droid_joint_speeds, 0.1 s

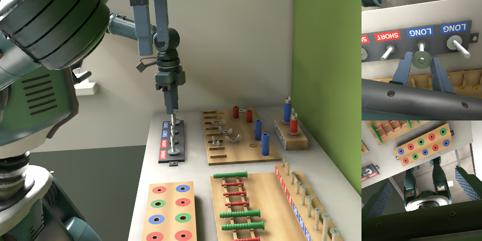R joints 113 20 -68 97 -62 115 -92, 349 -50 1229, 0 0 -100, 0 -100 0, 110. L joints 64 108 -75 131 89 -78 14, 259 428 943, 0 0 -100, 17 99 0, 32. Torso joints 401. Base. Camera 512 -681 1333, -19 92 -36, 98 18 -7

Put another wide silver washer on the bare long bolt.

[0.00, 0.00, 0.00, 0.00, 0.00, 0.00, 0.00, 0.00, 0.00, 0.00, 0.00, 0.00, 0.00, 0.00, 0.00, 1.00, 0.000, 0.000, 0.000, 0.00]
